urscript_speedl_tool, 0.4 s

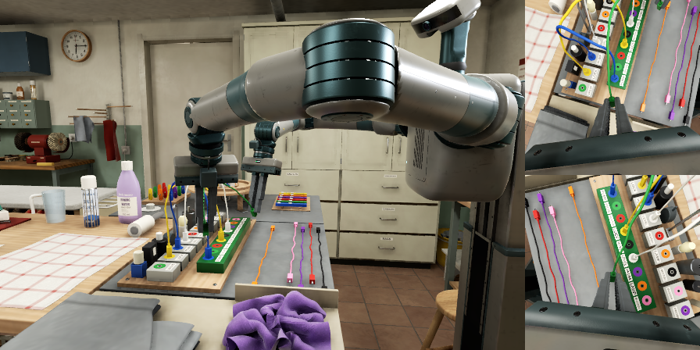R -26 279 1070, -16 96 -25, -85 0 53, 12. L -130 234 746, -9 95 30, 96 0 28, 12. Base. Camera 387, 0 16 99, 100 0 0

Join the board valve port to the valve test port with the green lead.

speedl(in_tool([0.184, -0.048, 0.052, -0.17, 0.61, 0.33]), a=5) # right
rq_move(255) # right
speedl(in_tool([0.033, -0.113, 0.036, 0.17, 0.61, -0.32]), a=5) # left
rq_move(255) # left
set_base([0.000, 0.000, 0.000])
